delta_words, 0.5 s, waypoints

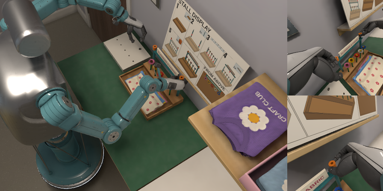R 208 1184 799, 36 59 72, 90 0 -44, 9, tips 14 30 124, 15 63 125, 7 45 63. L -17 1141 1015, 7 94 -33, -98 0 -20, 30, tips 15 -24 124, 21 -69 125, 4 -69 125. Base. Camera 1399, 1 86 51, 100 -2 0

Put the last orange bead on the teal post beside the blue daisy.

R down 8 close 9t501508498i501492497m500500500 L right 0 open 1t500500500i500501500m500500500 B500500500
